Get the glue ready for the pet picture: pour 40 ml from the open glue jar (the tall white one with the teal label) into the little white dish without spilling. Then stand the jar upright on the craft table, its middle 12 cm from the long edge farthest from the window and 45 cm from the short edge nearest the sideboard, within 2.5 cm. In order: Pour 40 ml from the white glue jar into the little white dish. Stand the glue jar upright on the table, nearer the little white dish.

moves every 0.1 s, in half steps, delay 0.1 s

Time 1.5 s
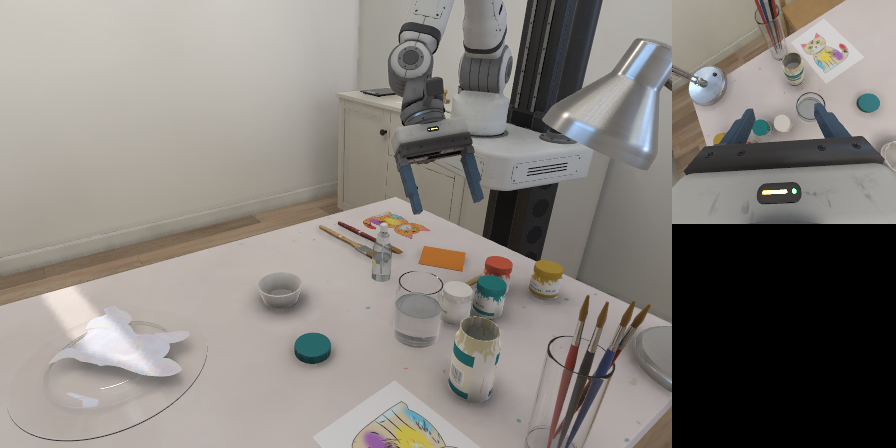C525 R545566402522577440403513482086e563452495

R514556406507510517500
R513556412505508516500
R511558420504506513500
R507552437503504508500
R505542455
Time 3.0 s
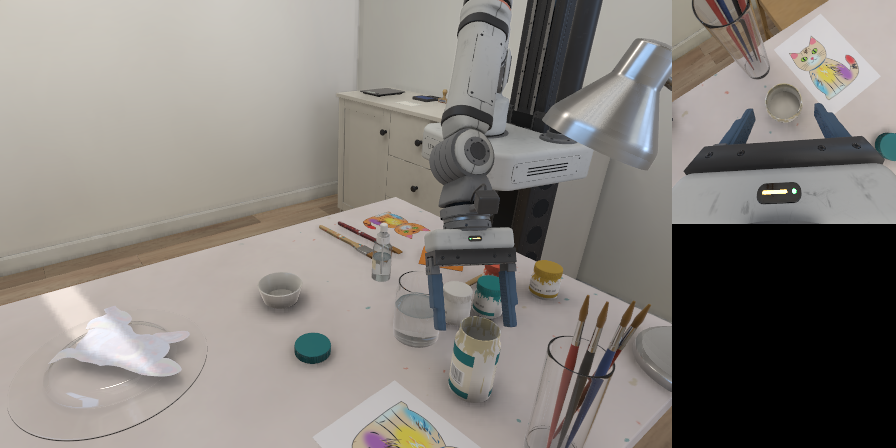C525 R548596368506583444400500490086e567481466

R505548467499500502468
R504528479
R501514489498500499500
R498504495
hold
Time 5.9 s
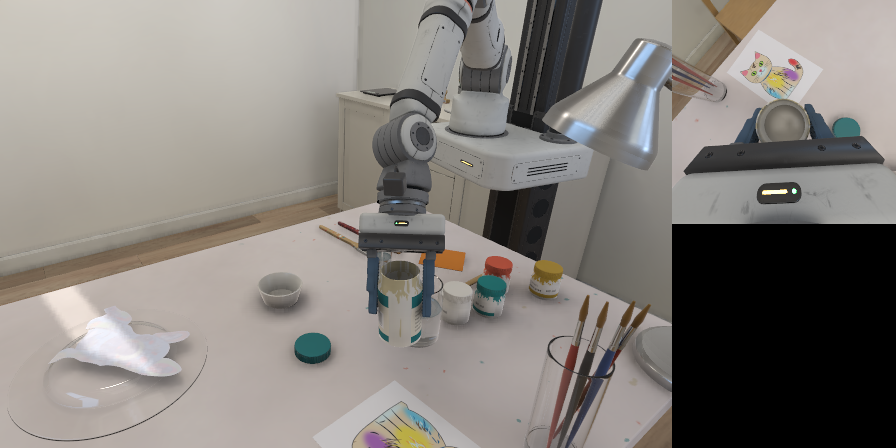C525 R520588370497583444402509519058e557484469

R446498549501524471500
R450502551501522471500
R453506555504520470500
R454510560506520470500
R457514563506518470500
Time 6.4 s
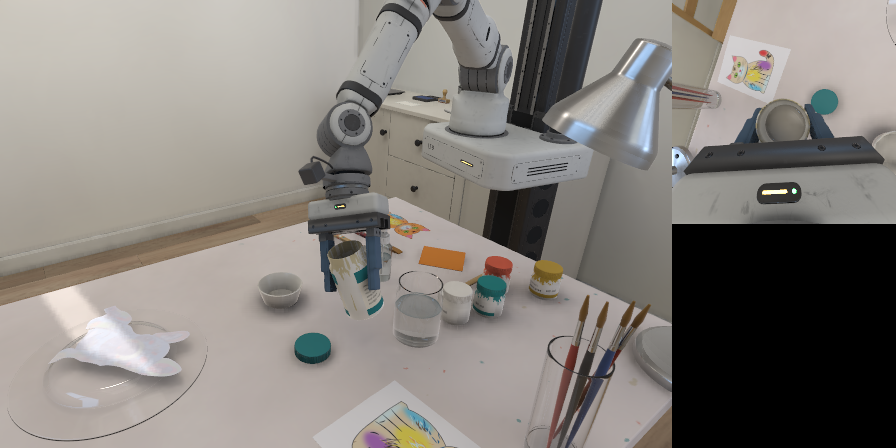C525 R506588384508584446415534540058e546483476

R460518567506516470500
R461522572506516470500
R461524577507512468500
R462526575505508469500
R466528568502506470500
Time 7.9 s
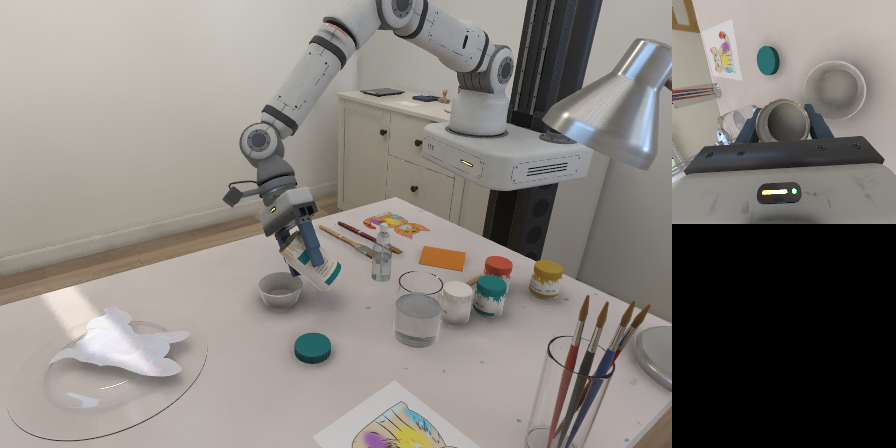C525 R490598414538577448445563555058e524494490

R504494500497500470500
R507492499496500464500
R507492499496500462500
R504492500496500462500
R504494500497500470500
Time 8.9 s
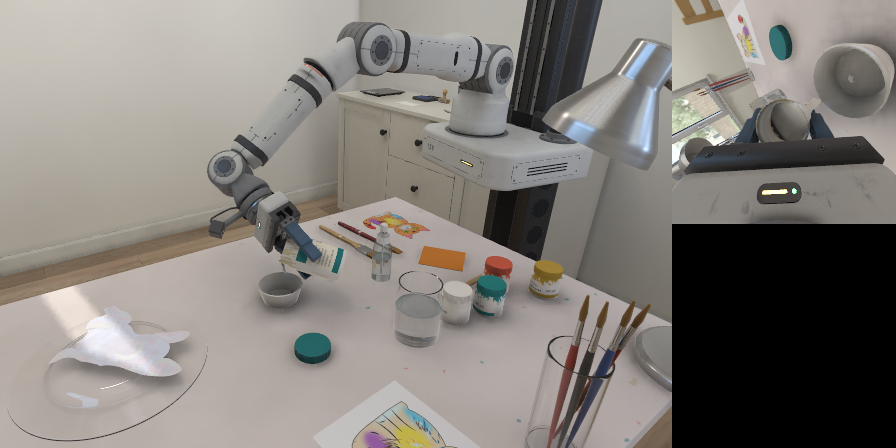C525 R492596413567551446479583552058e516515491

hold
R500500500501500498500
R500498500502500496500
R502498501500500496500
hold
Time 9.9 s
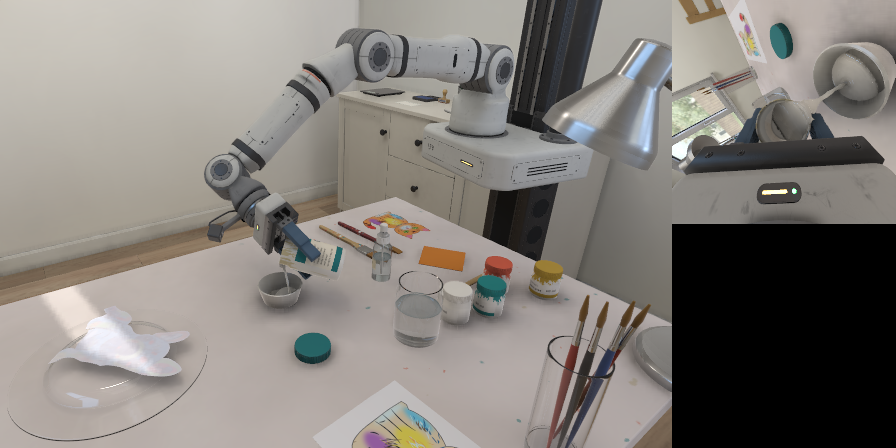C525 R492596414569548446482584552058e515518491

R499498502500500496500
hold
R500500500499500497500
R503498499499500497500
R502498501
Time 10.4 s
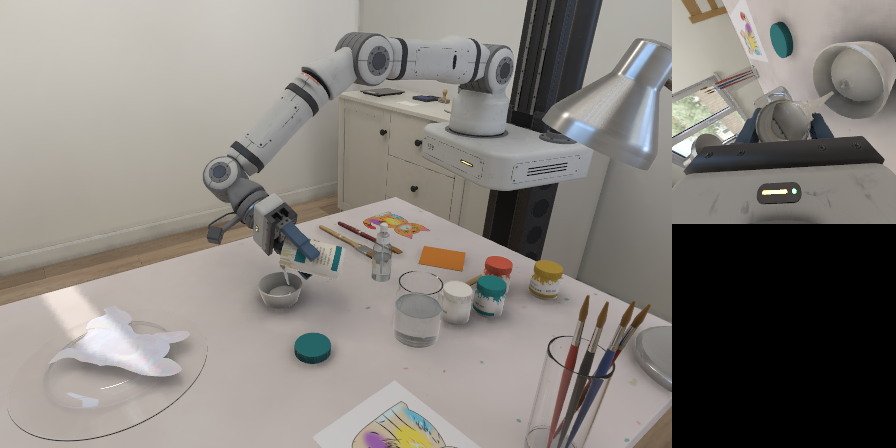C525 R492596414571546446485584551058e515520491

R500498500501500498500
hold
hold
hold
hold
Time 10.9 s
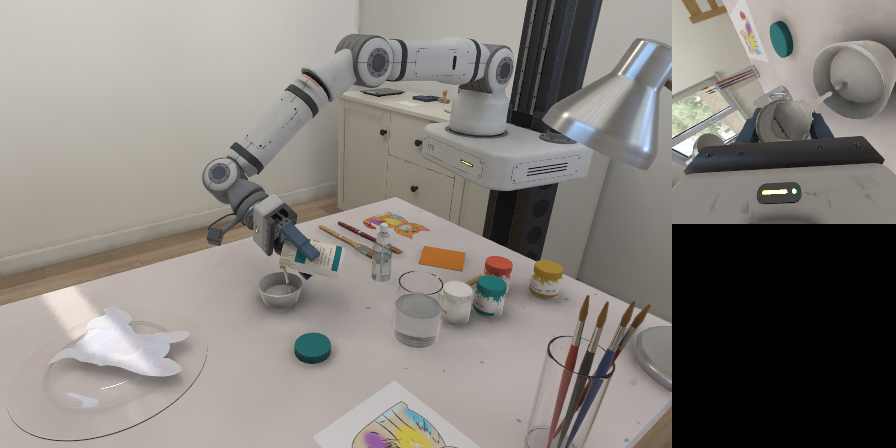C525 R492596414571545446485584552058e515521491

hold
R499498502499500497500
hold
hold
hold
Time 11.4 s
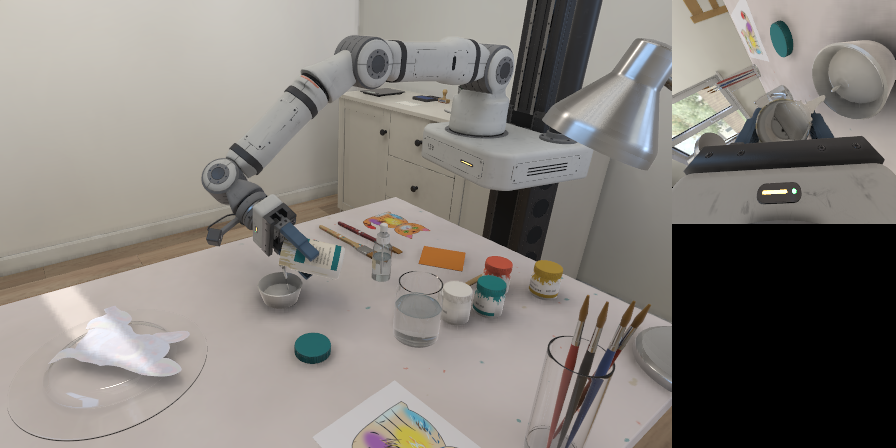C525 R492596414572544446486585551058e514521491

R503498499501500498500
hold
R500500500499500497500
R500500500500500500500
R500500500500500513500
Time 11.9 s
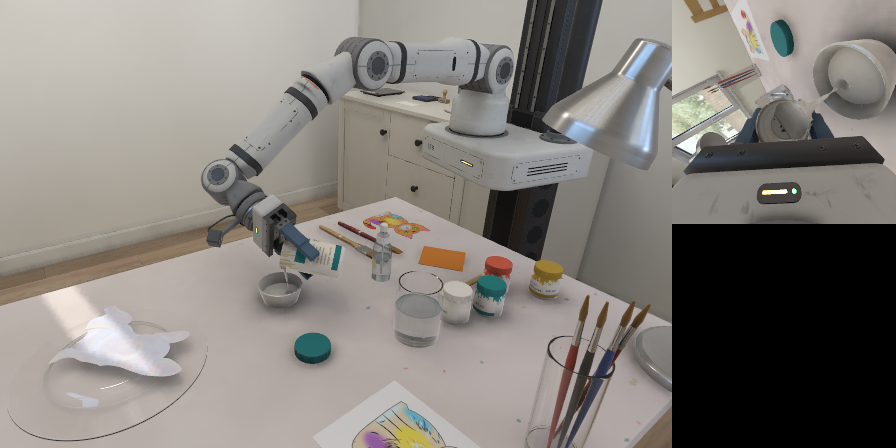C525 R492596414572543446487585551058e514522491

R500498500502500528500
R501498503503500530500
R498500504503500526500
R499502502501500516500
R500498500
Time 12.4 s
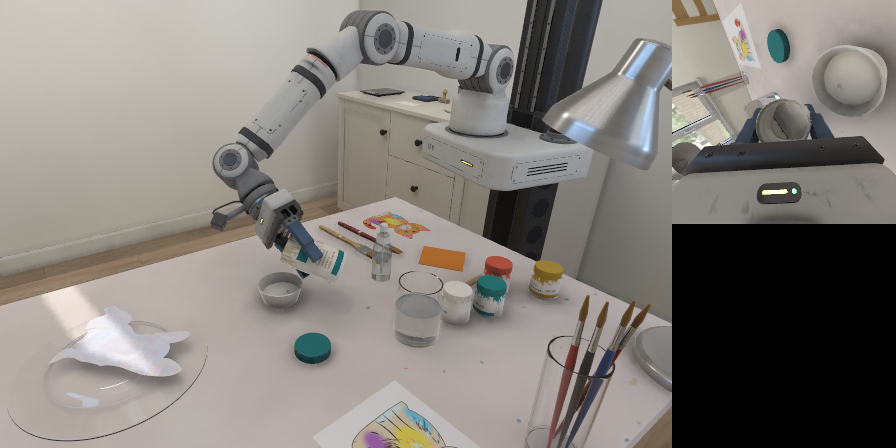C525 R492597414561559447470579553058e517510491

hold
hold
hold
hold
R500502500500500509500
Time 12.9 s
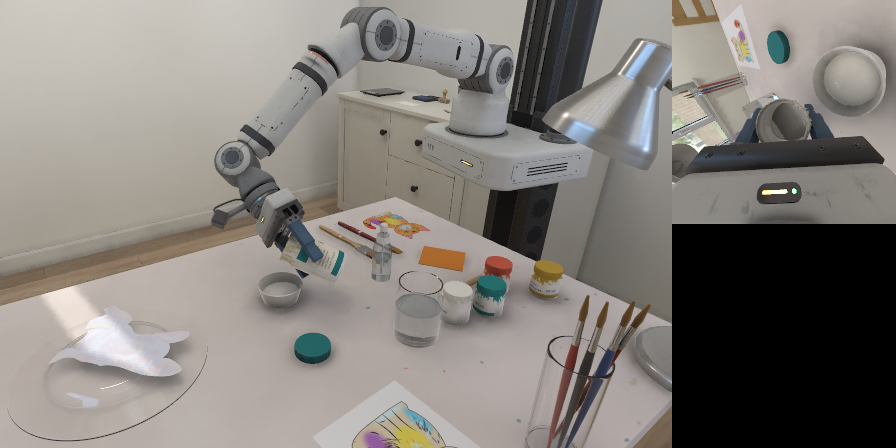C525 R492597414560559447469579553058e517508491

R497504501502500519500
R497502501504500529500
R495502502504500533500
R492500507503500535500
R489494517502500537500
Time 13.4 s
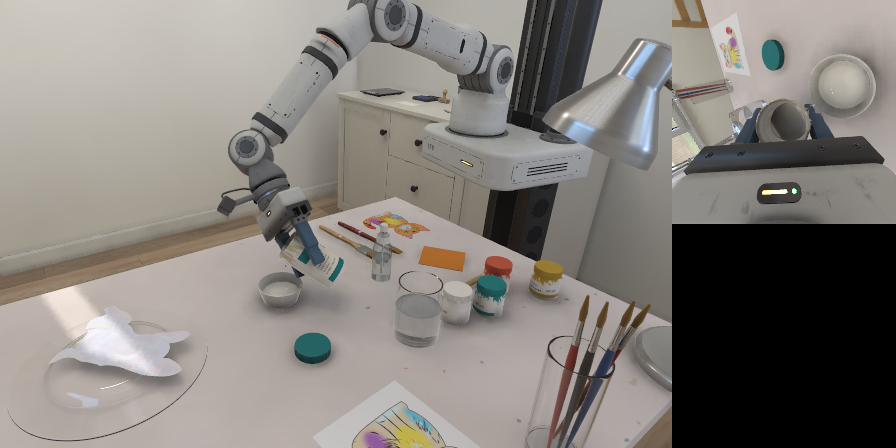C525 R491598414545572448452569554058e521499490

R480478539504500538500
R470462563504500538500
R462460571502498537500
R460468567502498537500
R457478559503498535500
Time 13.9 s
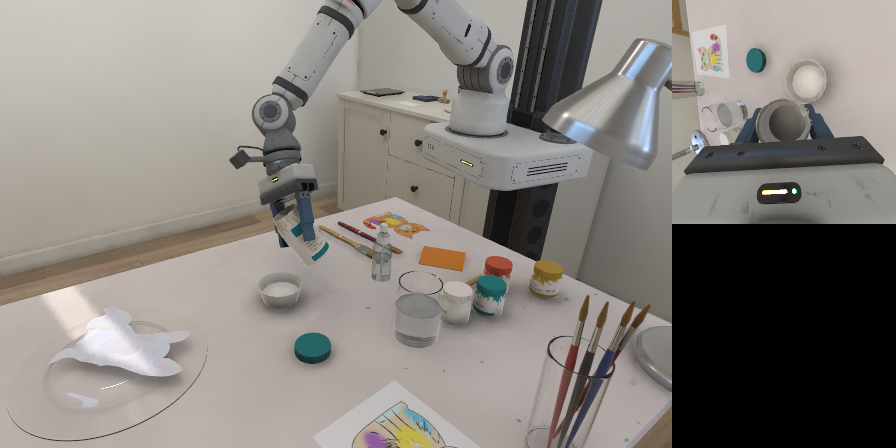C525 R483591427518584449431547554058e527480497

R455482554503496535500
R455488549502496537500
R460494545502496537500
R467500539503496535500
R470506537502496532500
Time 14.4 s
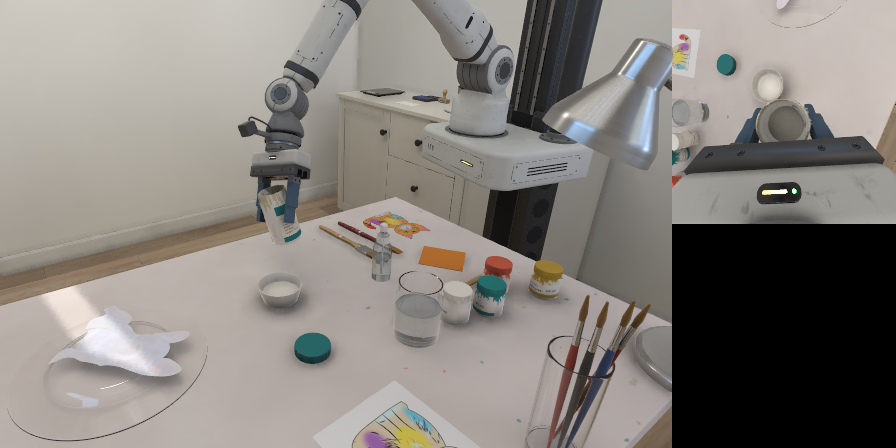C525 R472588441490586450417520552058e530469504

R477510533503496526500
R485512530504496520500
R490518529501496516500
R495528533501496512500
R501544534501496507500
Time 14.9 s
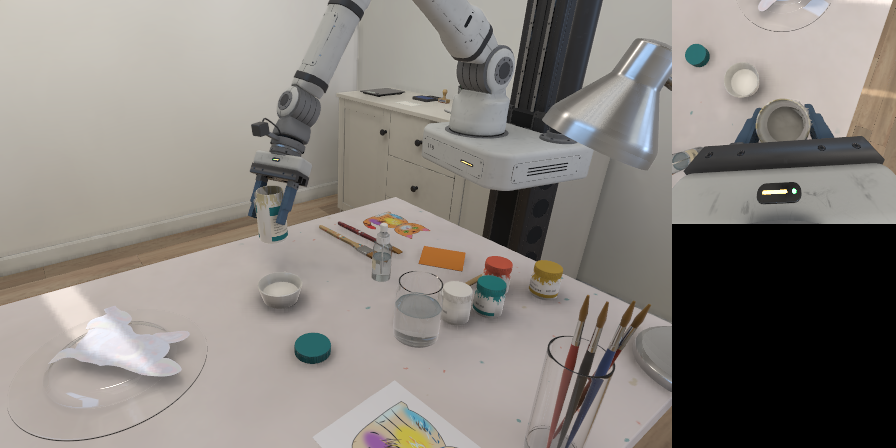C525 R467592449474583451413502550058e529468507

R510556530501496503500
R513552520500496500500
R508540511
R504524504
R502512501
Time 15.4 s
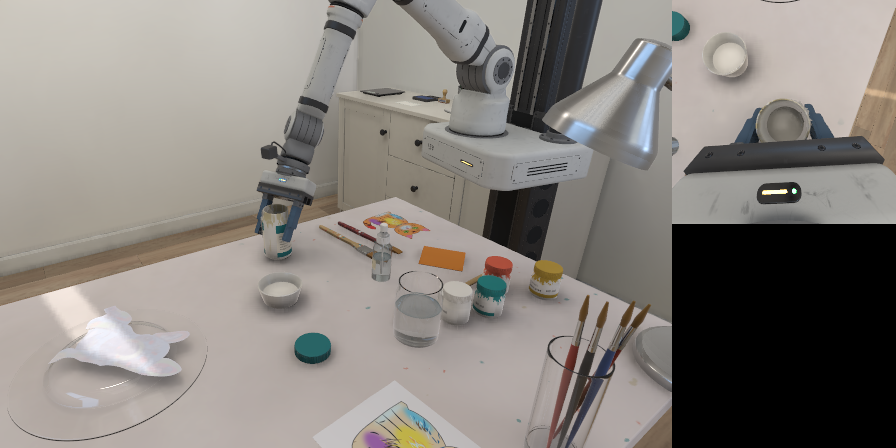C525 R468605455473583450412500548058e524474507

hold
R502502501
hold
hold
R502502501501500498512
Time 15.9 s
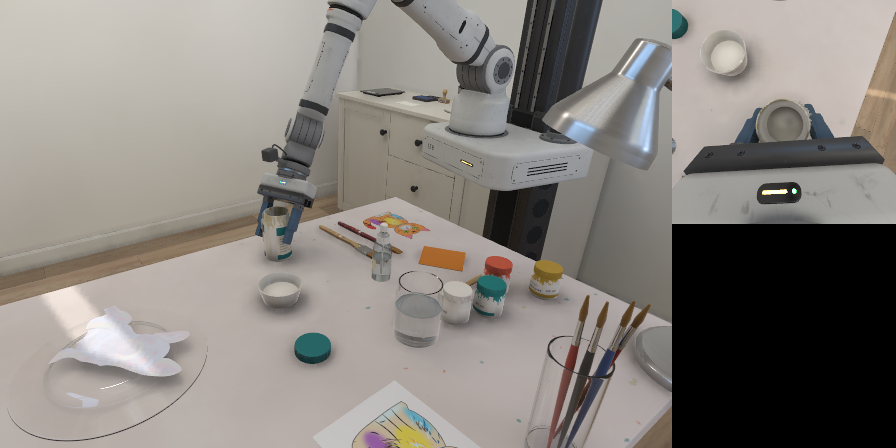C525 R469605455473582450412500548058e523475507

hold
R500502500500500500500
hold
R502496501500500500516
R506482510
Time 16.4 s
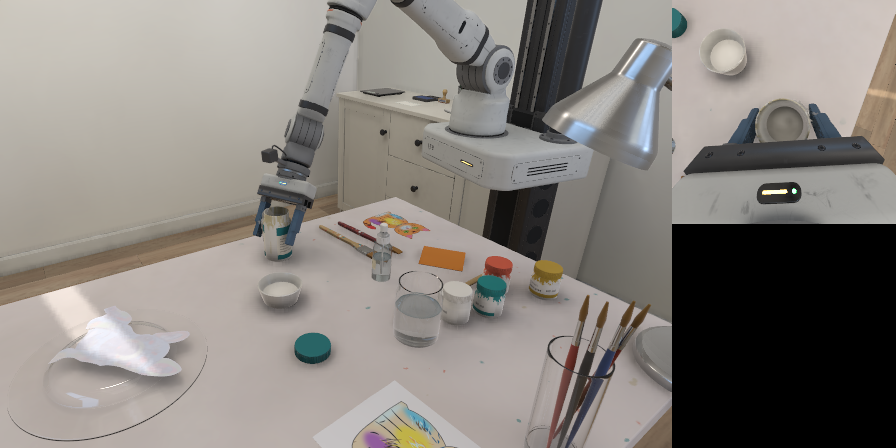C525 R469605455473583450412500547074e523476507

R513464520
R516442530
R519428534
R518418536
R519414534
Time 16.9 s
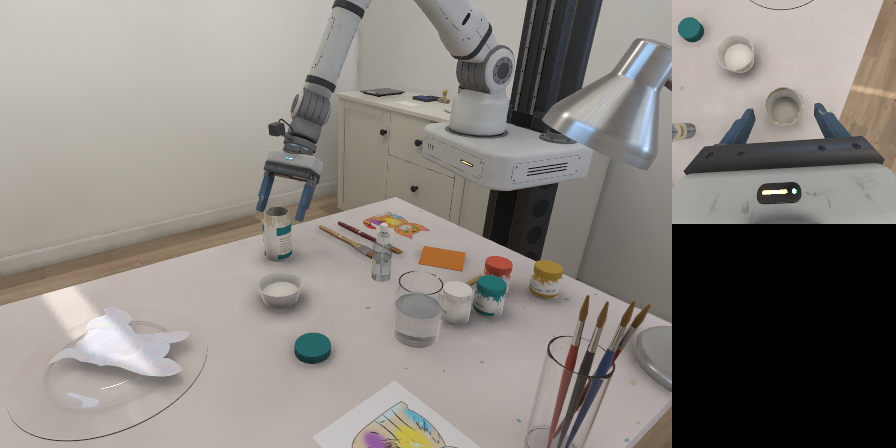C525 R472592461473583450412500547086e529465512

R514418530
R513428522
R508446515500500500500
R505462512
R502480505
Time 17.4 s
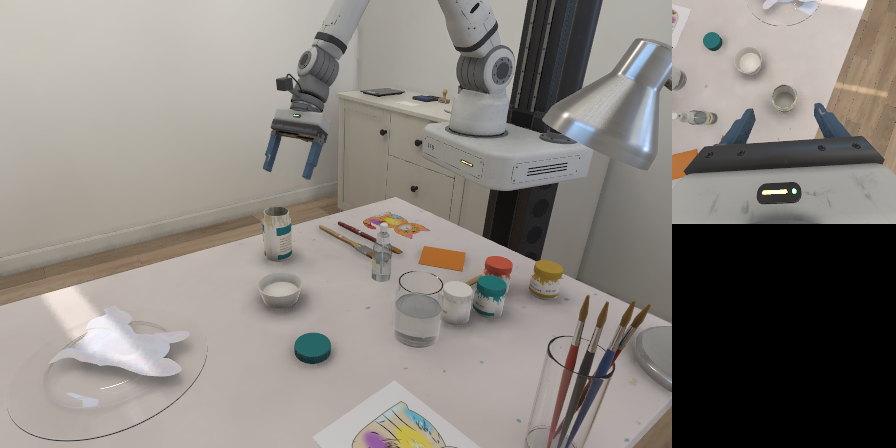C525 R476573468473583450412500547086e541451522

hold
hold
hold
hold
hold
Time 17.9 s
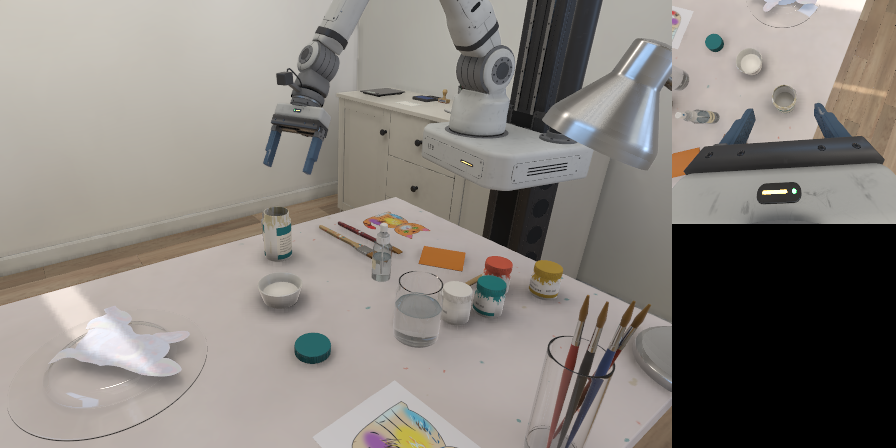C525 R476571468474583450412500547086e542449523

hold
hold
hold
hold
hold
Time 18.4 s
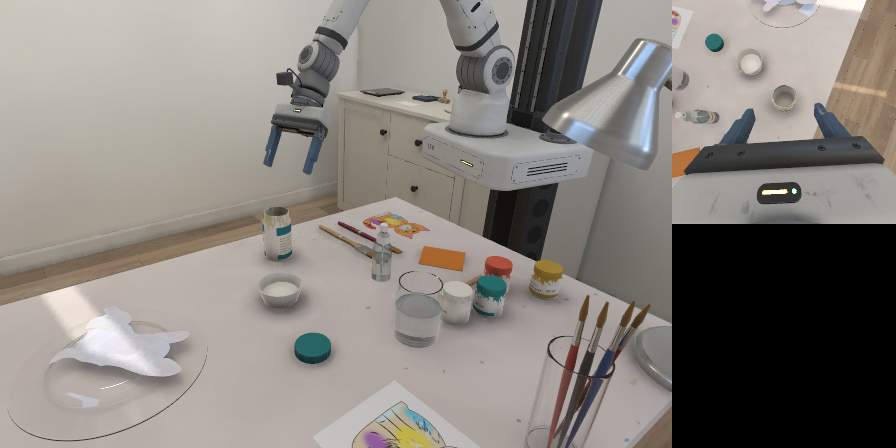C525 R476571468474583450412500547086e542449523

hold
hold
hold
hold
hold
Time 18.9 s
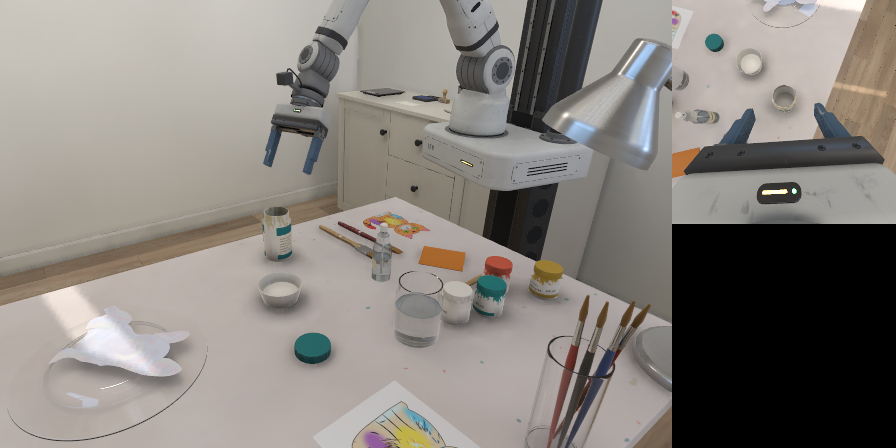C525 R476571468474583450412500547086e542449523

hold
hold
hold
hold
hold
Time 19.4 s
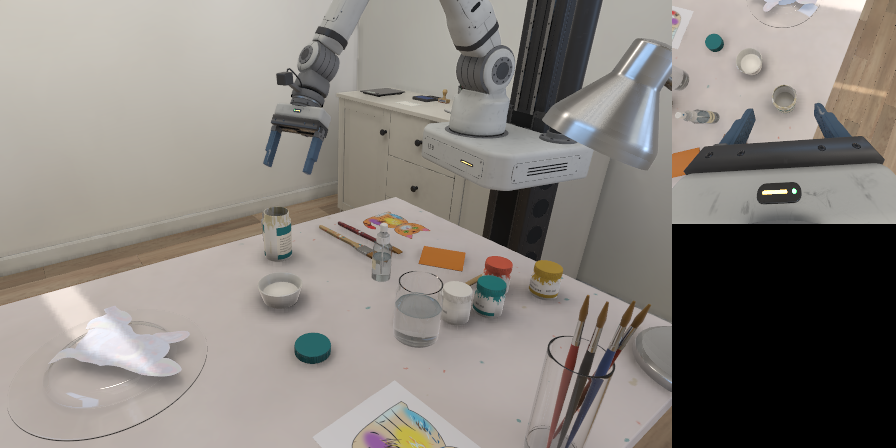C525 R476571468474583450412500547086e542449523

done
